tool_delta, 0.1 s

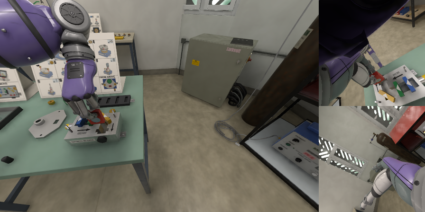R 253 -129 293, -39 -5 92, 91 11 39, 96, tips 15 -12 123, 21 106 124, 4 106 125, -13 107 122. L -199 229 219, 1 100 1, -18 -1 98, 7, tips 15 -34 124, 24 -56 125, 6 -57 125, -10 -42 56. Base. Head -7 43. Camera 367, 0 69 73, 100 0 0

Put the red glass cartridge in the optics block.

R499500500 L501497525501500507493t501487496i499508497m499506497r500500500 B500500500
